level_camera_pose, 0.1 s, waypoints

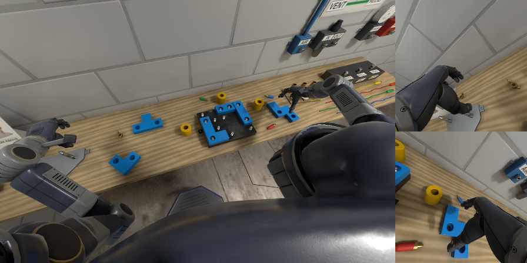R 492 560 502, -3 100 -3, -11 3 99, 96, tips 15 -12 123, 23 106 124, 6 106 125, -10 40 66, -22 39 60. L -515 459 244, -24 94 25, 42 33 -84, 67, tips 15 -6 125, 24 -88 125, 7 -88 126, -10 -40 66, -21 -40 59. Base. Head -17 60. Camera 661, 0 87 50, 100 0 0
R623640376497600497489503599096t500500500i500500500m500500500r500500500l500500500 L371615311476594525542533416067t500500500i500500500m500500500r500500500l500500500 B500500500 E500500

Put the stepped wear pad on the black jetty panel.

R632636378500600499494501600096i499500500m499500500r500500501l501500500 L371615311477594525541533415068r500499499
